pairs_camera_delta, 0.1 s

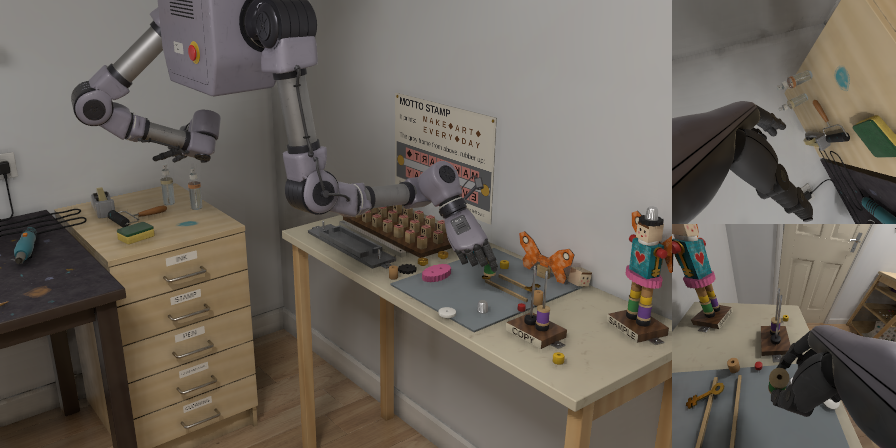R 347 92 1756, 43 78 45, 13 44 -89, 10, tips 14 29 124, 22 64 125, 5 44 67, -11 40 59, -27 38 54. L -495 -195 2241, -89 38 26, -23 13 -96, 96, tips 15 12 123, 26 -105 124, 5 -106 125, -16 -106 122, -40 -102 103. Base. Camera 1643, -3 -93 -37

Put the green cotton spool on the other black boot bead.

R: position x=+15 y=-25 z=-41 rotation rx=+0.0 ry=+9.1 rz=+4.1 grip=-10 thumb thumb_x=+3 thumb_y=+11 thumb_z=-3 index index_x=-1 index_y=-12 index_z=-4 middle middle_x=+0 middle_y=+0 middle_z=-2 ring ring_x=+0 ring_y=+1 ring_z=-2 little little_x=+0 little_y=+1 little_z=-2 | L: position x=+0 y=+0 z=+0 | base forward=+0 left=+0 turn_left=+0.0
